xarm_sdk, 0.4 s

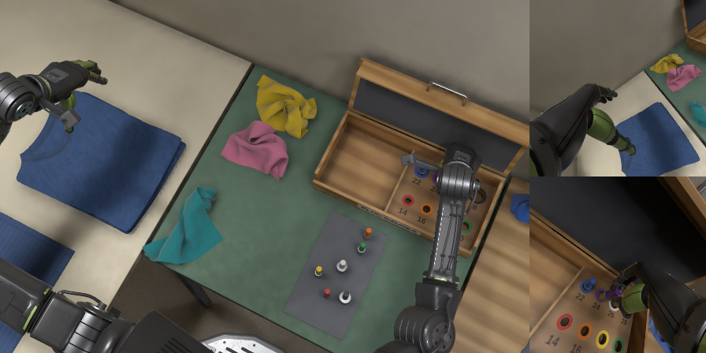R 719 -245 950, -1 0 -100, 100 2 -1, 5, tips 15 37 124, 24 56 125, 6 57 125, -11 43 56, -22 41 51. L 421 450 1225, 0 0 -100, -100 -1 0, 96, tips 15 12 123, 21 -106 124, 4 -106 125, -13 -107 122, -28 -104 102. Base. Camera 84 -174 2371, 29 19 -94, 45 -89 -4
right.set_servo_cartesian([719.0, -244.5, 950.3, -179.6, 0.2, 90.9])
right.set_gripper_position(42)
right.move_thumb(14.8, 36.6, 123.9)
right.move_index(23.8, 56.0, 125.4)
right.move_middle(6.0, 56.6, 125.3)
right.move_ring(-10.5, 42.8, 56.1)
right.move_little(-21.9, 41.5, 51.2)
left.set_servo_cartesian([421.1, 450.0, 1225.4, 179.9, -0.1, -89.5])
left.set_gripper_position(850)
left.move_thumb(15.0, 12.0, 123.1)
left.move_index(21.1, -105.6, 124.2)
left.move_middle(4.0, -106.2, 125.3)
left.move_ring(-12.6, -106.9, 121.5)
left.move_little(-28.2, -104.4, 102.2)
base.move(0.0, 0.0, 0.0)

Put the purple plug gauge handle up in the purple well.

right.set_servo_cartesian([725.0, -245.2, 947.2, -180.1, 0.3, 90.1])
right.set_gripper_position(0)
right.move_thumb(14.8, 42.8, 122.1)
right.move_index(23.0, 52.6, 124.2)
right.move_middle(6.0, 53.4, 124.2)
right.move_ring(-10.5, 42.8, 57.1)
right.move_little(-21.2, 41.7, 52.0)
left.set_servo_cartesian([420.7, 449.9, 1225.5, 179.9, -0.2, -89.5])
